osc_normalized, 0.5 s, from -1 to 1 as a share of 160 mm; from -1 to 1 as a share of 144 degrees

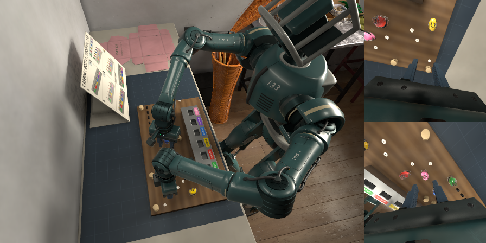R 500 44 101, -1 1 -100, 87 -50 -1, 38. L 525 234 105, -1 0 -100, 0 100 0, 38. Base. Camera 551 572 914, -14 -61 -78, -98 22 0

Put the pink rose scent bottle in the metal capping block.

[0.029, 0.033, -0.039, -0.003, -0.001, -0.023, 0.31, 0.000, 0.000, 0.000, 0.000, 0.000, 0.000, 0.30, 0.000, 0.000, 0.000]
